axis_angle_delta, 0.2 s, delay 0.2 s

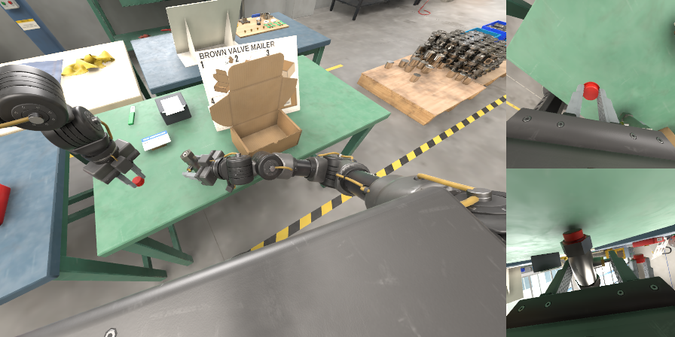R 505 73 58, 58 70 -42, -77 64 -1, 65. L 480 237 95, -4 -5 -100, 72 -69 1, 26. Base. Camera 116 -22 558, 52 -17 -83, -31 -95 0

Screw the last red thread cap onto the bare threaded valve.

right position: 0.0 -0.1 -0.2; rotation: -0.70 0.71 -0.06 0.3; gripper: 5.5
left position: 4.7 -7.6 6.3; rotation: -0.71 0.68 0.17 13.2; gripper: 0.0
